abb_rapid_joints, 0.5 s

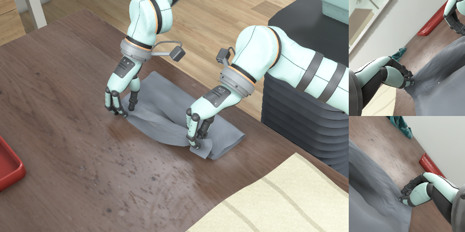R joints 74 32 -36 84 64 -104 80, 677 -99 13, 0 0 -100, 100 0 0, 8, tips 12 28 104, 18 48 106, 4 50 105. L joints 73 41 -45 104 50 -98 94, 655 89 46, 30 -3 -95, -95 0 -30, 0, tips 12 -31 105, 20 -39 105, 4 -40 106. Torso joints 120. Base. Camera 1014 500 629, -44 -57 -69, -75 65 -6
T_ROB_R: MoveAbsJ [74.5,31.8,-36.2,84.5,63.6,-104.3,79.6], vmax, fine, tool0;
T_ROB_R: g_MoveTo 8.1;
T_ROB_R: Set_thumb [12.1,28.1,104.4];
T_ROB_R: Set_index [17.6,47.8,105.5];
T_ROB_R: Set_middle [3.6,49.9,105.2];
T_ROB_L: MoveAbsJ [72.7,40.6,-45.2,103.7,50.2,-97.9,93.6], vmax, fine, tool0;
T_ROB_L: g_MoveTo 0.0;
T_ROB_L: Set_thumb [12.1,-31.3,105.2];
T_ROB_L: Set_index [20.3,-39.4,104.6];
T_ROB_L: Set_middle [4.1,-40.4,105.7];
Set_torso [120.3];
Set_base [0.0,0.0,0.0];

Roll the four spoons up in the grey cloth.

T_ROB_R: MoveAbsJ [74.3,31.7,-36.3,84.4,63.2,-103.9,79.5], vmax, fine, tool0;
T_ROB_R: g_MoveTo 0.0;
T_ROB_R: Set_thumb [12.6,36.2,104.8];
T_ROB_R: Set_index [17.7,38.9,104.6];
T_ROB_R: Set_middle [3.6,40.7,105.4];
T_ROB_L: MoveAbsJ [72.8,40.6,-45.2,103.6,50.2,-97.9,93.5], vmax, fine, tool0;
T_ROB_L: Set_thumb [14.1,-51.3,97.2];
T_ROB_L: Set_index [15.8,-29.1,100.1];
T_ROB_L: Set_middle [4.2,-33.7,102.3];
